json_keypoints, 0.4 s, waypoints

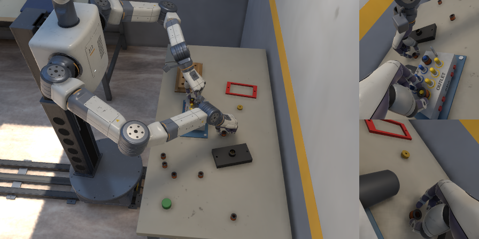R 681 -70 21, 0 1 -100, 82 58 0, 13, tips 15 27 124, 15 67 126, 6 44 74, -10 41 66, -21 39 60. L 519 40 87, -4 -6 -100, -82 58 0, 10, tips 14 -31 124, 15 -66 126, 7 -46 63, -10 -42 56, -22 -42 51. Base. Camera 628 -946 1144, -11 63 -77, 99 17 0
{"right": {"points": [681.3, -70.9, 141.2, 667.3, -79.7, 21.2, 694.4, -60.6, 21.2], "thumb": [15.2, 27.1, 124.1], "index": [15.5, 66.8, 125.6], "middle": [5.8, 43.7, 74.2], "ring": [-9.6, 40.7, 66.2], "little": [-21.4, 38.8, 59.6]}, "left": {"points": [523.6, 47.6, 206.6, 506.7, 48.7, 86.9, 531.1, 31.5, 87.0], "thumb": [14.3, -31.0, 124.3], "index": [15.2, -66.2, 125.6], "middle": [6.6, -45.6, 62.7], "ring": [-10.1, -42.4, 56.0], "little": [-22.1, -42.2, 50.7]}, "base": [0.0, 0.0, 0.000]}

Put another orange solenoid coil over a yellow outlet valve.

{"right": {"points": [679.7, -70.0, 140.8, 670.6, -77.0, 20.7, 690.5, -63.1, 20.9], "thumb": [15.3, 31.6, 124.2], "index": [16.0, 58.9, 125.7], "middle": [6.7, 43.0, 72.9], "ring": [-9.7, 40.7, 64.8], "little": [-21.2, 38.8, 59.6]}, "left": {"points": [518.7, 57.2, 244.4, 506.2, 68.2, 124.4, 533.8, 47.9, 124.5], "thumb": [14.4, -26.9, 124.2], "index": [15.6, -67.4, 125.5], "middle": [6.6, -44.6, 68.3], "ring": [-10.1, -40.4, 60.5], "little": [-22.1, -41.2, 53.1]}, "base": [-0.8, -0.1, 0.000]}
